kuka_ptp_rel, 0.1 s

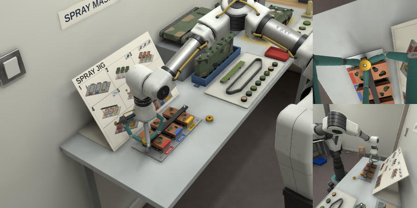R joints 112 3 -115 98 104 -65 125, 538 133 827, 1 0 -100, 81 -59 1, 24, tips 0 -18 165, 20 6 166, -12 11 166. Torso joints 277. Base. Camera -201 721 1745, 60 -52 -61, -69 -72 -5

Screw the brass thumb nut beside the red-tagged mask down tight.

PTP_REL {A1 1.17, A2 -0.13, A3 -0.63, A4 0.69, A5 0.52, A6 1.12, A7 7.42}
GRIP(9.2)
SET_torso({t1 -2.6})
